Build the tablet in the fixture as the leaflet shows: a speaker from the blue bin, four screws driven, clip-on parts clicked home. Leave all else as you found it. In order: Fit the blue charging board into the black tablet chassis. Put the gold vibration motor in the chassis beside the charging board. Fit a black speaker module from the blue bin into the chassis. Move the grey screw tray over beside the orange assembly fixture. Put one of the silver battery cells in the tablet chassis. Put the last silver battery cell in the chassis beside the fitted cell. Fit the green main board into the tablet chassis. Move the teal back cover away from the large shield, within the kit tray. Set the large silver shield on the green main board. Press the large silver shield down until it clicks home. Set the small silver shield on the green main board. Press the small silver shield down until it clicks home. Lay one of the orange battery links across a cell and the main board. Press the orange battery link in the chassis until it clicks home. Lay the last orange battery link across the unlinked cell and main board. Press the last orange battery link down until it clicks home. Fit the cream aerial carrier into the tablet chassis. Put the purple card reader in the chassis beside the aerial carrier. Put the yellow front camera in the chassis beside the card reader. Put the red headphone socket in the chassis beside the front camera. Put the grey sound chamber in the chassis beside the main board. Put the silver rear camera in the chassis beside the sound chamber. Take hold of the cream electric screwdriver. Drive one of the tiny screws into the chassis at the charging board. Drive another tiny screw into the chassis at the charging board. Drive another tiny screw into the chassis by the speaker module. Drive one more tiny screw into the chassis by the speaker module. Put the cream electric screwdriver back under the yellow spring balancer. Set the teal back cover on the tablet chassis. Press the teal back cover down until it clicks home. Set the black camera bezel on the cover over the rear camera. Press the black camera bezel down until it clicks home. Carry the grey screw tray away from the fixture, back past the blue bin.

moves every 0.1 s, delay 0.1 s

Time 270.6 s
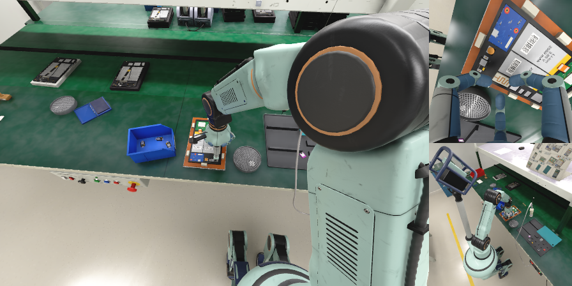C558 R505650339500600500507500600033t500476632i521512632m479512632e534527284 E505558

R502505503498470495500
R502505502499471495500
R501506501499480496500
R500507500500489498500
R500507500500495499500
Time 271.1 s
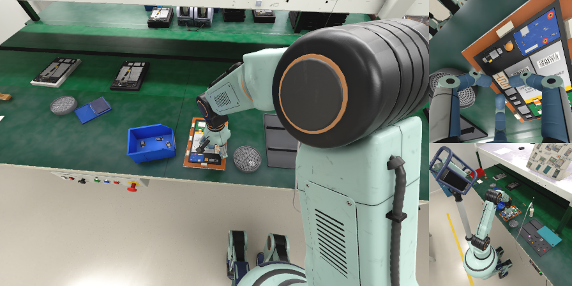C558 R507653341508600499461504592033t500476632i521512632m479512632e532530286 E505558

R500504500
R500502501
hold
R501500500
hold
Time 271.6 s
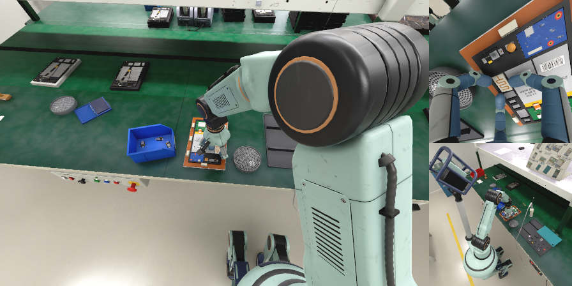C558 R507654341509600499459504591033t500476632i521512632m479512632e531531287 E505558

R502500499
hold
R502500500
hold
R501500500
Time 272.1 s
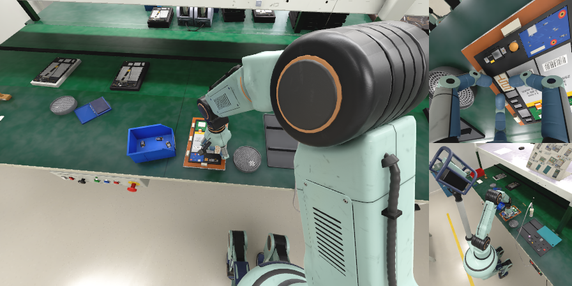C558 R508654340509600499459504591032t500476632i521512632m479512632e531530287 E505558

R501500500
hold
Rt500501500
R500498500
R499496500500500501500
